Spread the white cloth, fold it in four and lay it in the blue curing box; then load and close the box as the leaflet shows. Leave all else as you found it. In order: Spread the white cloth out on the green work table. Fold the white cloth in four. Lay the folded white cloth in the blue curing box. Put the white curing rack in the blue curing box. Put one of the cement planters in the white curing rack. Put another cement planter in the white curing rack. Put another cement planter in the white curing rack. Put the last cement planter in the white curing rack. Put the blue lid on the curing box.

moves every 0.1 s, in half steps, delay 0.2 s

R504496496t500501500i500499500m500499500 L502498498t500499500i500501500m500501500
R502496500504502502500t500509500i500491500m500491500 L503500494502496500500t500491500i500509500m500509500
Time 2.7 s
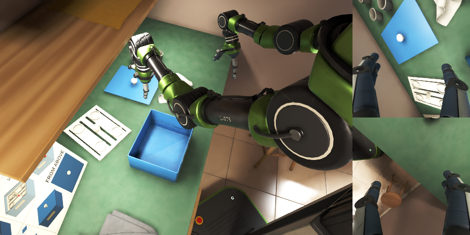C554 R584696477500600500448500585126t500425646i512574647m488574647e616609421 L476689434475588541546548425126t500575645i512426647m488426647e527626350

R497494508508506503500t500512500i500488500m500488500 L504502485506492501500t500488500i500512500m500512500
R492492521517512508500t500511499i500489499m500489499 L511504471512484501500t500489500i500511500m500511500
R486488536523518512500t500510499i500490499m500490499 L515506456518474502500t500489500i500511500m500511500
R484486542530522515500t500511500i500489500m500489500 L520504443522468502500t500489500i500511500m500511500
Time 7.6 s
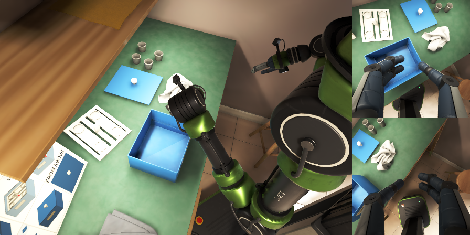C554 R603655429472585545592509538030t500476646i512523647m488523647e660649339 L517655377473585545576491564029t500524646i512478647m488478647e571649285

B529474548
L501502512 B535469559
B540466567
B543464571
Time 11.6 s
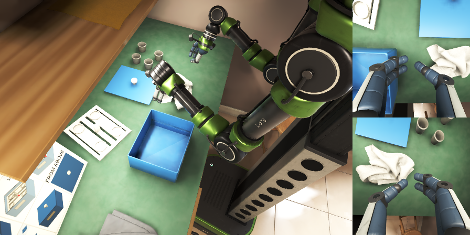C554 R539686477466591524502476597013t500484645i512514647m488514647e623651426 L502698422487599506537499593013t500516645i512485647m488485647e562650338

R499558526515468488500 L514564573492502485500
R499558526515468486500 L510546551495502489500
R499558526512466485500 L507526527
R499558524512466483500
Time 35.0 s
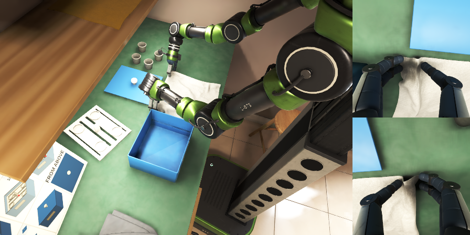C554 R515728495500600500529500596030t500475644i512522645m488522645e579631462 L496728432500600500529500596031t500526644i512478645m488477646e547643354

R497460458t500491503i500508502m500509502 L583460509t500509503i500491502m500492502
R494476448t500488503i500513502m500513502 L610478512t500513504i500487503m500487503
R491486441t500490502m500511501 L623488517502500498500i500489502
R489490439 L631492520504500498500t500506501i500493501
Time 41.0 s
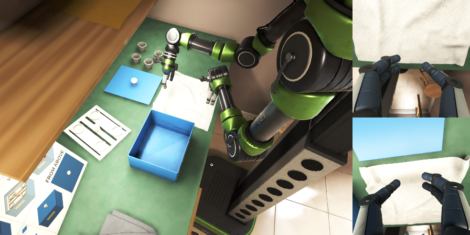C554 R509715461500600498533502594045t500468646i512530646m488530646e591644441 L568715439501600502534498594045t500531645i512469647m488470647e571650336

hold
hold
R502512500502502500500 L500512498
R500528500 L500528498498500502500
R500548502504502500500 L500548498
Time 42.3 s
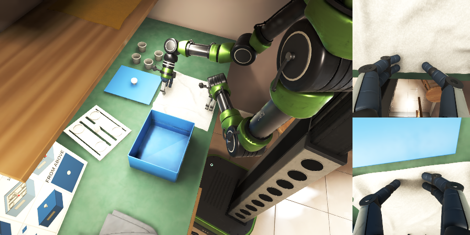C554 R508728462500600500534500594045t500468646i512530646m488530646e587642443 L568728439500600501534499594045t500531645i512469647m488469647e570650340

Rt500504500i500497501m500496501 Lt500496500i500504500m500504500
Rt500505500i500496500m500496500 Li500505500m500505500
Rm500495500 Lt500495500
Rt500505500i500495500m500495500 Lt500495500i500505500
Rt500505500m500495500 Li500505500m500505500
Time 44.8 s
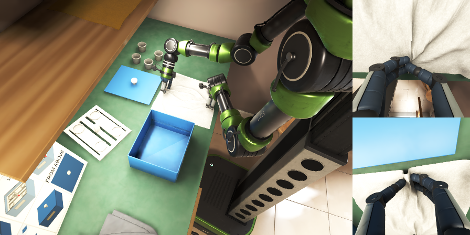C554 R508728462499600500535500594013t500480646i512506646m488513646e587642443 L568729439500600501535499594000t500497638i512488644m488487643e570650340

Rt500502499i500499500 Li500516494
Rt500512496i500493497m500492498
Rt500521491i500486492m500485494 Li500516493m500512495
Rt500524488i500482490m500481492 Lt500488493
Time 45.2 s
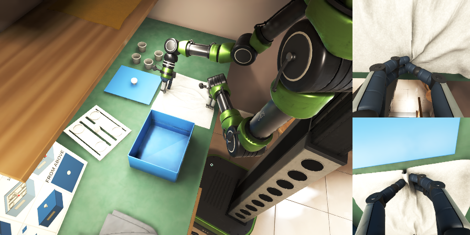C554 R508728462499600500535500594012t500479646i512503647m488513646e587642443 L568728439500600501535499594000t500496638i512489645m488487644e570650340

Rt500520490i500483491
R502500496
R502494496 L502496498
R502484498 L502486498
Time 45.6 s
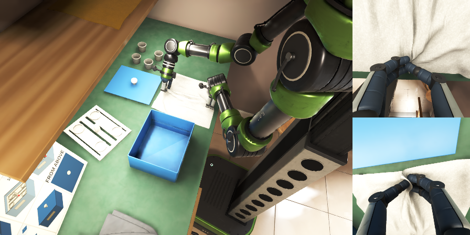C554 R508729462500600500535500594000t500489642i512501645m488502643e587642443 L568728440500600501535499594000t500496639i512489645m488487644e570650340

R502468498m500490495 L502470498i500516493
R502456498 L502458498
R502458498 L502458498
R502468498 L502468498
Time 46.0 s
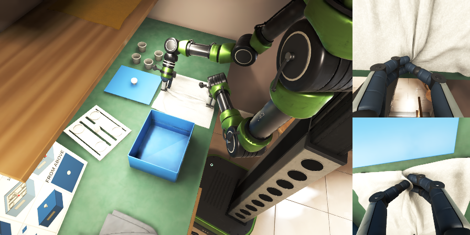C554 R508726462500600500535500594000t500489642i512501645m488502643e588642442 L568726439500600501535499594000t500496639i512489645m488488644e571650339

R502482498 L500482498m500512495
hold
hold
L502498498
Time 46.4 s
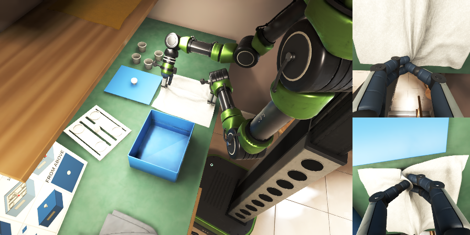C554 R509720462500600500535500594000t500489642i512501645m488502642e590643441 L568720439500600501535499594000t500496639i512489645m488488644e571650338

L502498498
R502496500 L500498496500502500500t500487493
R500490504500506500500 L493492493500506500500
R501482510500514500500 L483484488500512502500i500517493
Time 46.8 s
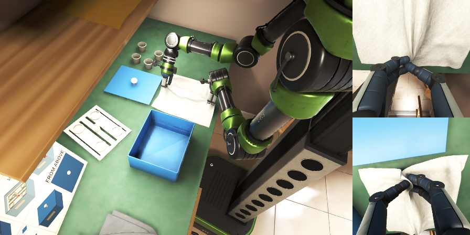C554 R509720462500600500535500594000t500489642i512501645m488502642e590643441 L568720439500600501535499594000t500496639i512489645m488488644e571650338

R500470520500526500500 L466470480502524502500t500487492i500518492m500513494
R501458530500536500500 L452458469502532502500
R500450536500542500500 L442450464502538504500
R500448538500544500500 L440448462502540504500
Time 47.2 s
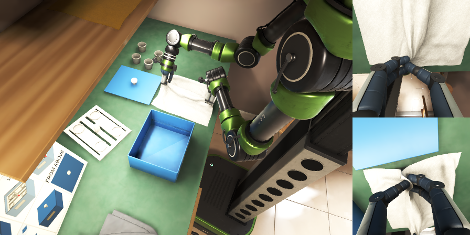C554 R508717464500600500545500590000t500489642i512501645m488502642e591644441 L564717437499600501543499590000t500496640i512488646m488488644e570650336

R500448536500544500500 L438448465503542506500
R500448536500546502500 L436448467503542506500
R500448532500546502500 L430448469501540508500
R501448530500544504500i500482490 L426448472501538510500
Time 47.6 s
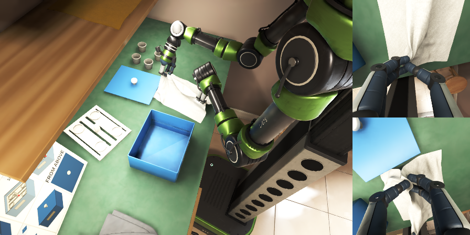C554 R508708471500600500567501574000t500489642i512501645m488502642e595645441 L553708431497600504564499577000t500496640i512488646m488488644e570651333

R499446528500544504500 L423448474499538512500
R499446526499544506500 L421448476499538512500
R498448522499544506500 L417448479500538514500
R500448520497544506500 L415448481500538514500
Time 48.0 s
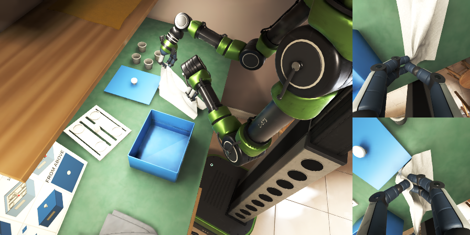C554 R508699477497600500584502553000t500490642i512501645m488502642e598646441 L540699426493600506580502559000t500496640i512488646m488488644e568650335

R500450520497544508500 L416450483498538514500
R502452520497542508500 L420454485496536515500
R506466517497536506500 L438466487495530513500
R513482513498528504500 L463484490497524510500
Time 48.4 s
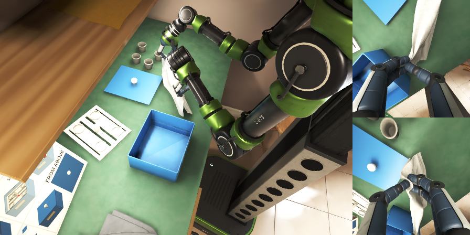C554 R507690481493600499595507529000t500490642i512501645m488502642e600647440 L525690423486599508592510539000t500496639i512488646m488488644e564650340

R527508509498516502500 L495508494497516506500t500487492
R541528506500508502500 L524528501496510502500m500511495
R557546506 L549546505496506498500
R567556507 L565556507496504498500
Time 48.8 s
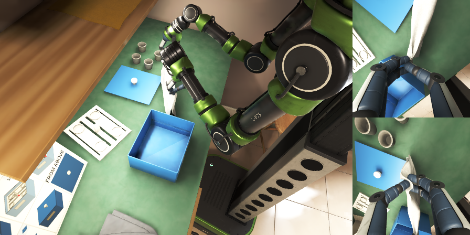C554 R510688483490599499599510514000t500490642i512501645m488502642e603648439 L519688422482598509595515526000t500495639i512488646m488490643e560649344

R578564510 L577564508496504496500
R581568509 L584568511496504496500
R586570511 L586570511493504495500
R585570509 L586570511493504495500
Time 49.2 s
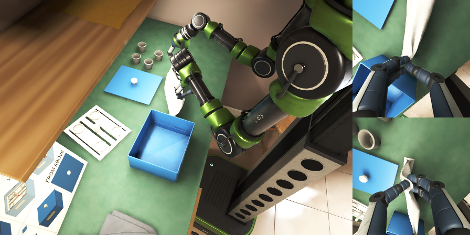C554 R522698485490599499599510513000t500490642i512501645m488502642e611650434 L530698424483598506596515522000t500495639i512488646m488490643e564649341

R585570509 L585570509495506494500
R585570509 L585570509496506496500
R585570509 L587570509496504496500
R585570509i500482491 L585570509496504496500
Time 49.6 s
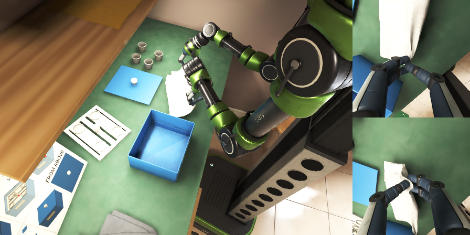C554 R537711487490599499599511513000t500490642i512501645m488502642e620651429 L545711426486599502597513519000t500495639i512488646m488490643e566650341

R579566509t500512494i500490494m500497498 L579564509497504494500t500496497i500513495m500507498
R569556506t500501500i500505499m500508502 L567556509t500511503i500502498m500499501
R545536505t500492503i500516501m500515504 L545536505500502496500t500522506i500494501m500493503
R524518501t500490504i500517502m500516504 L524518499498502496500t500523506i500491502m500492503
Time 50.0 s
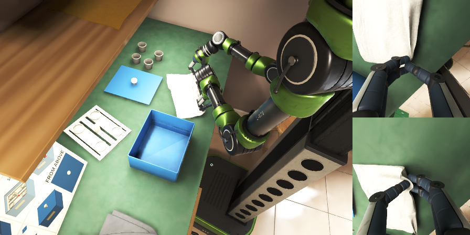C554 R552723489489599499599511513000t500490642i512501645m488502642e624651424 L560723428488599500598512516000t500496640i512489646m488490644e568650342

Rt500491503i500514502 Lt500515503i500493502
R504500498t500497501i500506501m500505501 L502500498t500506501
Ri500501500m500501500
Lm500499500
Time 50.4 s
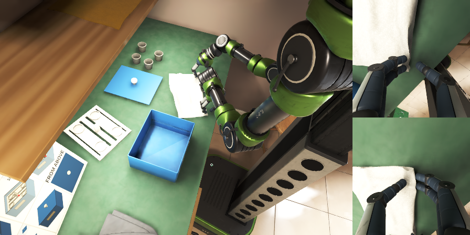C554 R556727490490599499599510513020t500481646i512518647m488518646e625651423 L564727428490599499598510515019t500519645i512483647m488483647e568649344

hold
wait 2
R500496496498498502500 L502498498
R500476496 L500476498502500498500
R502452496500496502500t500497500i500502500m500502500 L498452500502498498500t500502500i500497500m500498500
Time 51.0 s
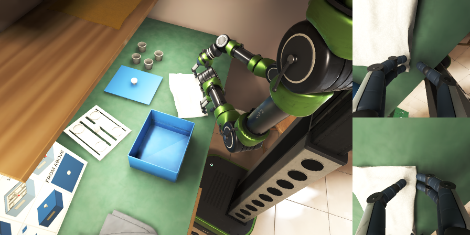C554 R556727490490599499599510513020t500481646i512518647m488518646e625651422 L564727428490600499598510515020t500519646i512483647m488482647e568649344

R501446490502486502500t500490500i500510500m500510500 L489446505502486496500t500510500i500489500m500490500
R502456480502474502500 L479458510502472496500i500490500
R501474474502466502500i500507500 L470476517504464496500
R501488472502462502500 L466488522504460496500
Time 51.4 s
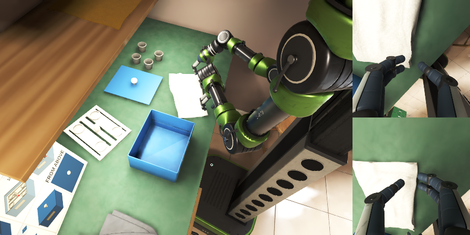C554 R556720489488599498598512518031t500475646i512524647m488523646e626651421 L563720429492600499598508520031t500525646i512477647m488477647e568649343

R501494472502462502500 L464494522505458493500
R501496472502462504500 L466496520503458494500
R501496472502462504500 L466496520503458494500
R501496470502462504500 L468496520504460496500
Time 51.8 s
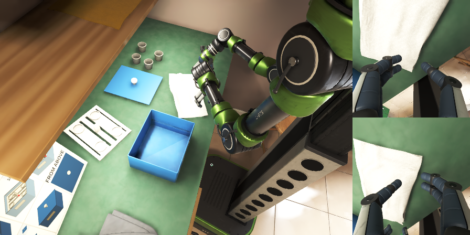C554 R556718484488599497591512540040t500471646i512528647m488528646e626651421 L557718433496600500590504543040t500529646i512472647m488472647e567649343

R501496472504462504500 L466496520504460496500
R501496472504462504500 L466496520503460494500
R501496472504462504500 L466496520503458494500
R501496472504462504500 L468496520501458494500
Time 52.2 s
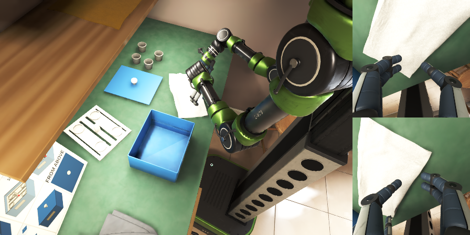C554 R556717479486599497579513560040t500471646i512528647m488528646e626651421 L551717437499600501577500564040t500529646i512472647m488472647e566649344

R501496472504462504500 L468496520501458494500
R501496472504462504500 L466496520501460494500
R501496472504462504500 L466496520501460494500
R501496470504462504500 L466496522500460496500
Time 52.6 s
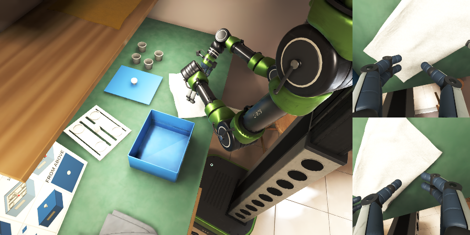C554 R556717475485599496563512577040t500471646i512528647m488528646e626651421 L545717441504600502558497581040t500529646i512472647m488472647e564649346

R501496470504462502500 L466496522500458496500
R503496470506462499500 L466496522500458496500
R501496470508464499500 L464496522500458496500
R501496470508464499500 L462496522498458496500
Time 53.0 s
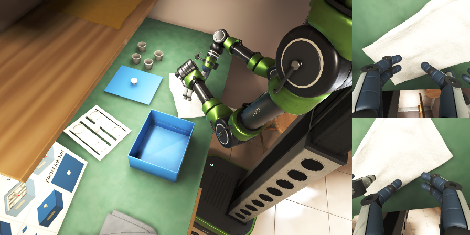C554 R556716469484599496543511590040t500471646i512528647m488528646e626651421 L539716445506600502536495593040t500529646i512472647m488472647e563648348

R500496468508462499500 L462496522498458498500
R500496468508462499500 L462494524498458498500
R500496466508462499500 L462494524498458498500
R500496468508462497500 L462496522496458496500
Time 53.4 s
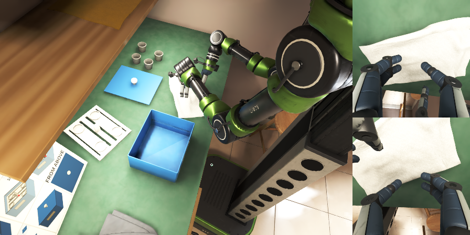C554 R556716464486599497521506598040t500471646i512528647m488528646e627651421 L532716449508600503510496599040t500529646i512472647m488472647e561647352

R501496472508468499500 L468496520496464498500
R502496478506476499500 L477496515498472500500
R502498486504486500500 L487496507
L494498503500494500500
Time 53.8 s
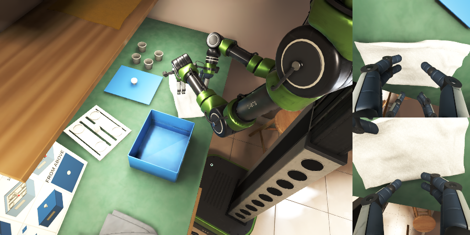C554 R556715459487599499500501600040t500471646i512528647m488528646e628651421 L526715453509600502486499599040t500529646i512472647m488472647e558645356

L500498498500498500500
hold
L502500498
hold
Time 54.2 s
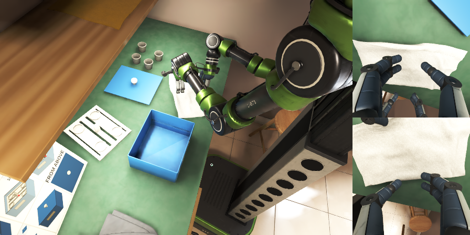C554 R556715458487599500495500600040t500471646i512528647m488528646e628650421 L525715454509600503481499598040t500529646i512472647m488472647e558645358

R500508498500504498500 L502510500500504502500
R500518498500510496500 L504524502498508502500
R498536498497518492500 L508542503498514504500
R498550496497526490500 L511556507498518504500
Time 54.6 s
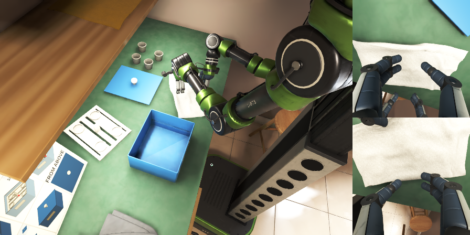C554 R556716458488599500497500600040t500471646i512528647m488528646e628651421 L525716454509600503483499598040t500529646i512472647m488472647e558645358

R498554496497524492500 L509556505498516504500
R500548496499516494500 L506546501
R500534498500508498500 L502530500
R502524498 L502518498
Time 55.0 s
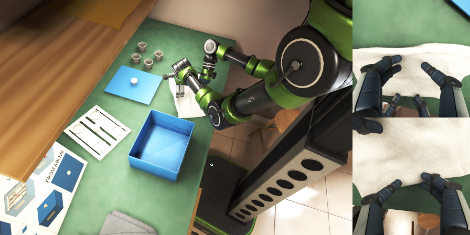C554 R555725458493600499510501599040t500471646i512528647m488528646e627651422 L526725456506600500492500600040t500529646i512472647m488472647e557643362

R502512498500502500500 L502510498
hold
Rm500500501
Rt500503500i500497500m500499501 Lt500497500i500502501m500503500
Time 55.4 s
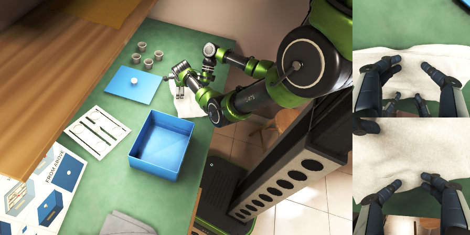C554 R555728458494600500513501599040t500471646i512528647m488528646e626651423 L526728456506600500492500600040t500529646i512471646m488472647e556642364

Rt500505500i500495500m500496501 Lt500495500i500504501m500506500
Rt500505500i500495500 Li500500501
Rt500505500i500495500m500496501 Lt500495500m500506500
R502506496t500505500i500495500m500500501 Lt500495500m500506500
Rt500505500i500495500 Lt500495500m500506500
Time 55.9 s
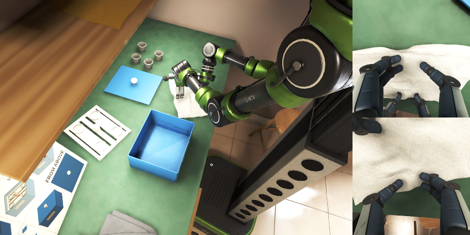C554 R555728458494600500513501599034t500475646i512524647m488527646e626651423 L526728456506600500492500600035t500526646i512471646m488476647e556642364

Rt500506500i500495500 Lt500495500m500506500
Rt500506500i500495500 Lt500494500m500506500
Rt500506500i500495500 Lt500494500i500500501m500506500
Rt500506500i500495500 Lt500494499m500506499
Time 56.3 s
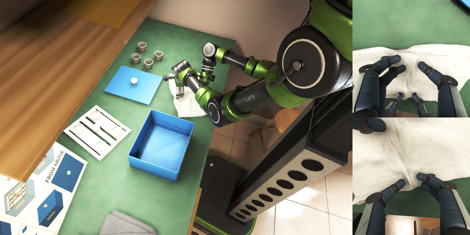C554 R555728458494600500513501599026t500480646i512519647m488528647e626651423 L526728456506600500492500600028t500522646i512470646m488483647e556642364

Rt500506500i500495500 Lt500494499m500506499
Rt500506500i500495500 Lt500494500m500506500
Rt500506500i500495500 Lm500505500
Rt500507500i500494500m500499500 Lt500495500m500505500
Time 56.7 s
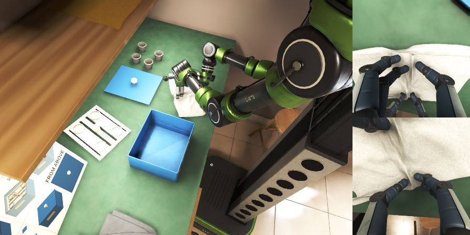C554 R555728458494600500513501599017t500486646i512513647m488528647e626651423 L526728456506600500492500600019t500516645i512470646m488490647e556642364

Rt500507499i500494500 Lt500494500m500505500
Rt500501499i500494500m500499500 Lt500494500m500505500
Ri500494499m500499500 Lt500494500m500505500
Rt500505498i500496498m500498499 Lt500497499i500502500m500503499
